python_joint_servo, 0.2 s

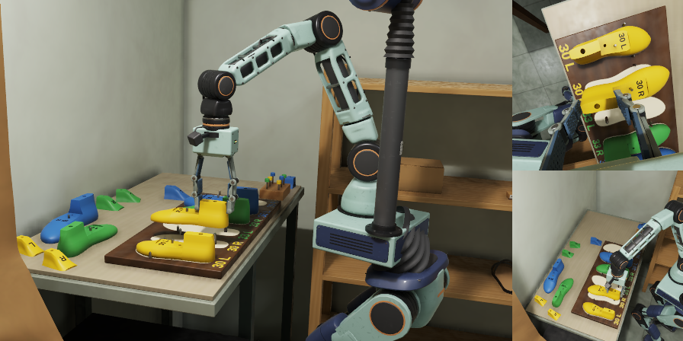R joints -19 21 51 105 -18 63 -33, 250 389 137, 0 0 -100, 94 33 0, 67. Torso joints 244. Base. Camera -554 1397 507, 55 -81 -22, -82 -57 3
arm.servo_j([-0.336, 0.363, 0.885, 1.825, -0.320, 1.101, -0.571])
arm.gripper.move(0.067)
torso.move(0.244)
base.move(0.000, 0.000, 0.000)

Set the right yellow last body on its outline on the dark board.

arm.servo_j([-0.334, 0.364, 0.883, 1.842, -0.325, 1.078, -0.575])
arm.gripper.move(0.057)
